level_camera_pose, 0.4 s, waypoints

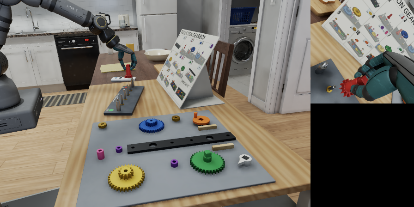R -134 234 988, 0 100 -1, 99 0 15, 13, tips 13 26 104, 20 51 105, 5 53 105. Base. Camera 363, -2 39 92, 100 4 0
R467559497500600499599500515013t500500500i500500500m500500500 B500500500

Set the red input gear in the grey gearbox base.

R466559501500600500598500519000t501510496i499495498m500493497
